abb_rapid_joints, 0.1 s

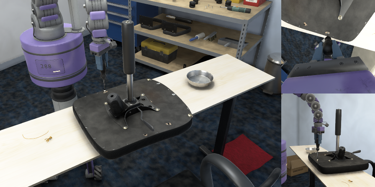R joints -32 8 -25 29 62 17 134, 337 303 216, 1 0 -100, 82 -58 1, 29. Torso joints 104. Base. Camera 1474 411 826, -82 5 -57, 7 100 -1
MoveAbsJ [-32.3,7.9,-24.6,28.7,61.9,17.1,133.5], vmax, fine, tool0;
g_MoveTo 28.5;
Set_torso [104.0];
Set_base [0.0,0.0,0.0];

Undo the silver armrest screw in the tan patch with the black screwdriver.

MoveAbsJ [-34.2,8.3,-21.0,29.0,55.5,15.8,110.4], vmax, fine, tool0;
g_MoveTo 0.0;
